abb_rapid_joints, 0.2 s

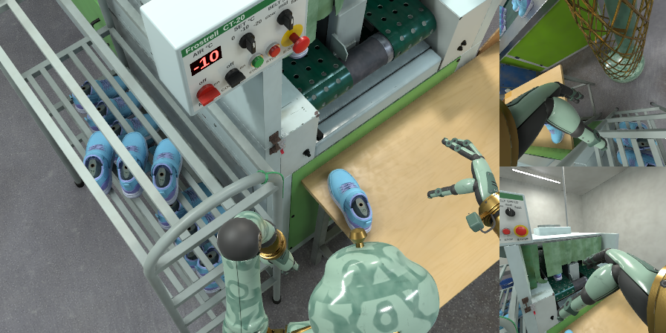R joints 154 63 68 115 97 45 -93, 409 -117 590, 33 75 -58, 94 -20 28, 81, tips 13 -10 103, 18 89 104, 3 90 105. L joints 150 7 2 132 16 -14 -121, 305 183 251, 21 42 -88, 15 88 45, 80, tips 13 7 104, 18 -86 105, 3 -86 105. Torso joints 743. Camera -136 111 1623, 44 10 -89, 15 -99 -4
T_ROB_R: MoveAbsJ [154.3,63.5,68.2,115.4,96.9,45.1,-93.2], vmax, fine, tool0;
T_ROB_R: g_MoveTo 80.6;
T_ROB_R: Set_thumb [12.6,-10.3,103.3];
T_ROB_R: Set_index [17.8,89.0,104.3];
T_ROB_R: Set_middle [3.4,89.6,105.3];
T_ROB_L: MoveAbsJ [149.7,7.4,2.2,132.0,15.7,-14.2,-121.2], vmax, fine, tool0;
T_ROB_L: g_MoveTo 79.8;
T_ROB_L: Set_thumb [12.7,6.7,104.4];
T_ROB_L: Set_index [17.8,-85.6,105.4];
T_ROB_L: Set_middle [3.4,-85.9,105.3];
Set_torso [742.8];

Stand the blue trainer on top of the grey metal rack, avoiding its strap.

T_ROB_R: MoveAbsJ [154.3,63.6,68.3,115.5,97.0,45.1,-93.2], vmax, fine, tool0;
T_ROB_L: MoveAbsJ [142.1,10.4,11.3,128.0,17.6,-0.9,-119.9], vmax, fine, tool0;
T_ROB_L: g_MoveTo 79.6;
T_ROB_L: Set_thumb [12.8,6.9,104.7];
T_ROB_L: Set_index [17.8,-85.8,105.6];
